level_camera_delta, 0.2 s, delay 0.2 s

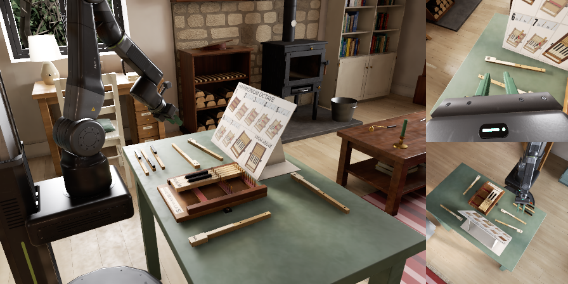R -166 432 1245, 42 72 55, 80 0 -60, 30. Base. Camera 581, -1 39 92, 100 3 0

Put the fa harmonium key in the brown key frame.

R505515510503453499500 B500500500
